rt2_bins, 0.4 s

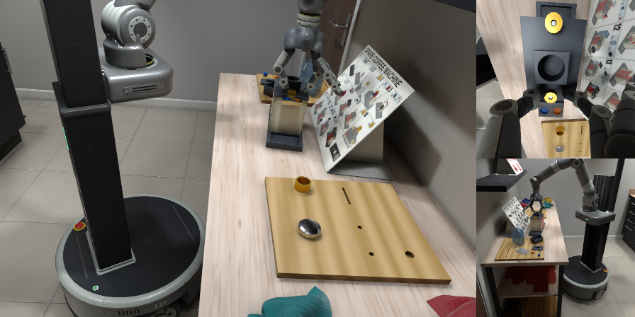R 470 -280 975, 0 0 -100, 79 -61 0, 30, tips 0 -30 177, 30 124 157, 0 23 177, -30 123 159. Base. Camera -188 -994 1329, 46 69 -55, 86 -51 8

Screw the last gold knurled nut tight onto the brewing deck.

0 109 117 128 128 128 128 211 128 129 128 128 128 128 128 129 129 128 128 128 128 128 128
